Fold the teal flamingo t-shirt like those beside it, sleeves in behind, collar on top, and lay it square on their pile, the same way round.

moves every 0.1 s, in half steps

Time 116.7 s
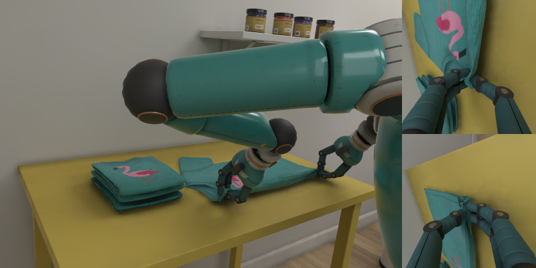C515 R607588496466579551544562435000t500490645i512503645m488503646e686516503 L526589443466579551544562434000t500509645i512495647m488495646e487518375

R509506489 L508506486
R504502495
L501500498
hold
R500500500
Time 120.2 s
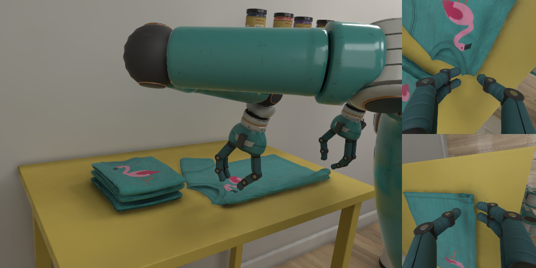C515 R609577493486597521554525419028t500476645i512522647m488522647e684499504 L528577440481597518582526448029t500523646i512478647m488478647e486506379

R490492513493500497500 L492490514498466490500
R490492513493500497500 L490492513498466490500
R492490514494500495500 L492492514498464490500
R492490514494500495500 L492490514499464493500
R492492514494500495500 L491490516499464493500
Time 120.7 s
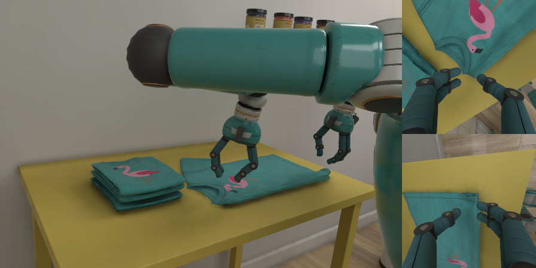C515 R607575496490598515554518418028t500476645i512522647m488522647e682498504 L526575443484598511596518478029t500523646i512478647m488478647e487506381

R491492516494500495500 L489492515498466490500
R489490515494500495500 L490492513498466490500
R490490513494500495500 L490490513498464490500e503492508
R492492514494500495500 L492490514498466490500
R491492516494500495500 L492492514497466492500
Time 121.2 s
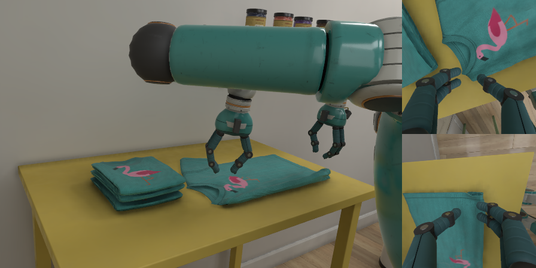C515 R604572500495600508555510417028t500476645i512522647m488522647e679497505 L523572447491599504599509510029t500523646i512478647m488478647e487505383

R492492514494500495500 L492494512497464492500
R490490513493500497500 L490490513500464491500
R490490513493500497500 L490490513500466491500
R492492512494500495500 L491494511497470492500
R493494510495500496500 L493494510499472493500
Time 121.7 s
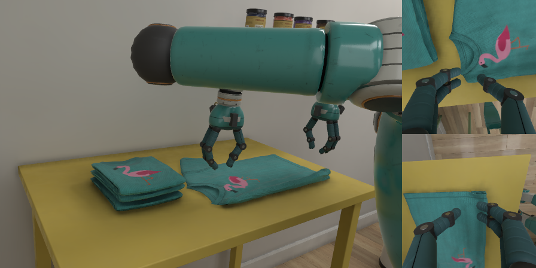C515 R602570503499600502555502417028t500476645i512522647m488522647e675496506 L521570450498600500592502540029t500523646i512478647m488478647e488505384

R494496508496500498500 L494494508498478495500
R496496505498500499500 L496496505499486497500
R498498504
L500500500500498500500
hold
